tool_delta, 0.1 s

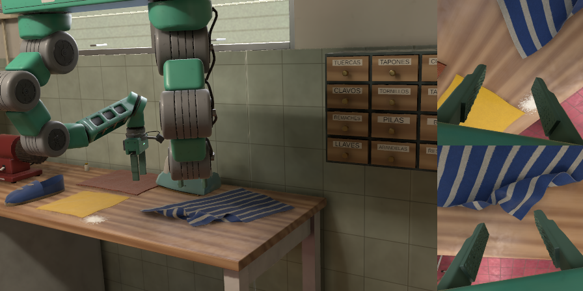R -104 458 1611, 0 100 1, 96 0 -27, 68. L -294 459 1764, 0 100 0, -16 0 -99, 68. Base. Camera 579, -1 20 98, 100 5 0

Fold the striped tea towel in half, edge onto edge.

R497500501500500500500 L499503501500500500500 B474498468
